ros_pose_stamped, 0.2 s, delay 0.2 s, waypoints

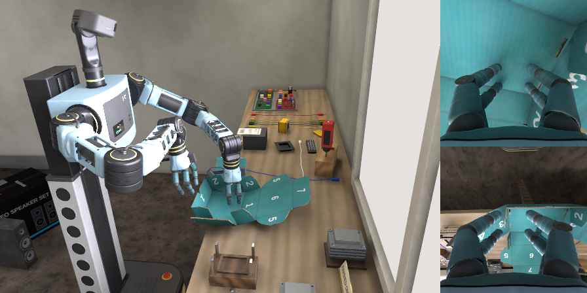R 360 -84 138, 17 0 -99, 2 100 1, 38, tips 18 -27 131, 19 27 131, -19 27 131, -19 -27 131. L 489 48 18, 0 0 -100, -24 97 0, 39, tips 18 28 131, 19 -27 131, -19 -28 131, -19 28 131. Base. Camera 686 -1113 776, -18 89 -42, 98 17 -6
right_pose: {position: {x: 0.3595, y: -0.0839, z: 0.1378}, orientation: {x: 0.009, y: 0.996, z: 0.002, w: 0.086}}
right_gripper: {position: 0.0375}
right_thumb: {thumb_x: 0.0182, thumb_y: -0.0268, thumb_z: 0.1311}
right_index: {index_x: 0.0186, index_y: 0.0269, index_z: 0.1312}
right_middle: {middle_x: -0.0186, middle_y: 0.0267, middle_z: 0.1312}
right_ring: {ring_x: -0.0186, ring_y: -0.0275, ring_z: 0.1312}
left_pose: {position: {x: 0.4891, y: 0.0482, z: 0.0177}, orientation: {x: -0.121, y: 0.993, z: 0.001, w: 0.001}}
left_gripper: {position: 0.0390}
left_thumb: {thumb_x: 0.0185, thumb_y: 0.0285, thumb_z: 0.1312}
left_index: {index_x: 0.0186, index_y: -0.0267, index_z: 0.1312}
left_middle: {middle_x: -0.0186, middle_y: -0.0280, middle_z: 0.1313}
left_ring: {ring_x: -0.0186, ring_y: 0.0278, ring_z: 0.1314}
base: {forward: 0.0000, left: 0.0000, turn_left: 0.000}

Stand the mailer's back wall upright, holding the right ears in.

right_pose: {position: {x: 0.4173, y: -0.0929, z: 0.1304}, orientation: {x: 0.009, y: 0.996, z: 0.001, w: 0.087}}
right_gripper: {position: 0.0377}
right_thumb: {thumb_x: 0.0182, thumb_y: -0.0253, thumb_z: 0.1310}
right_index: {index_x: 0.0186, index_y: 0.0265, index_z: 0.1309}
right_middle: {middle_x: -0.0186, middle_y: 0.0262, middle_z: 0.1309}
right_ring: {ring_x: -0.0186, ring_y: -0.0264, ring_z: 0.1310}
left_pose: {position: {x: 0.4883, y: 0.0483, z: 0.0096}, orientation: {x: -0.121, y: 0.992, z: -0.006, w: 0.046}}
left_gripper: {position: 0.0430}
left_thumb: {thumb_x: 0.0184, thumb_y: 0.0300, thumb_z: 0.1317}
left_index: {index_x: 0.0186, index_y: -0.0270, index_z: 0.1311}
left_middle: {middle_x: -0.0186, middle_y: -0.0306, middle_z: 0.1319}
left_ring: {ring_x: -0.0186, ring_y: 0.0244, ring_z: 0.1315}
base: {forward: -0.0001, left: -0.0001, turn_left: 0.000}
